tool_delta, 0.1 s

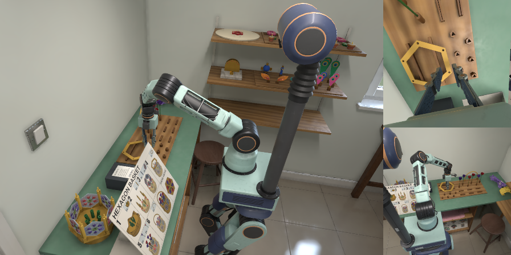R -193 878 1132, 0 100 0, 99 0 -15, 32. Base. Camera 970, 3 55 83, 100 -6 0

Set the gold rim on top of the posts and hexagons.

R509501516500501500501
